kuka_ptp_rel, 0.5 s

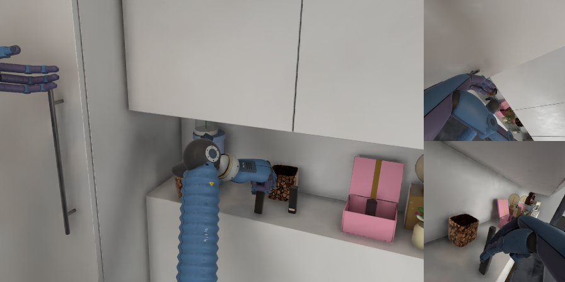R joints 48 26 -8 103 -9 -98 70, 850 -469 74, 60 -2 -80, 33 -90 27, 7, tips 16 24 145, 15 55 143, 7 37 73, -9 35 58. L joints 107 23 -57 132 -130 89 7, 457 -147 432, 39 -92 9, -85 -32 43, 116, tips 15 27 139, 23 -111 142, 6 -111 142, -11 -111 137. Torso joints 427. Camera -93 -771 537, 86 40 -32, 43 -90 1

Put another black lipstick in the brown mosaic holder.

R: PTP_REL {A1 -0.17, A2 1.15, A3 -1.27, A4 0.83, A5 -3.94, A6 12.96, A7 1.85}
R: GRIP(0.0)
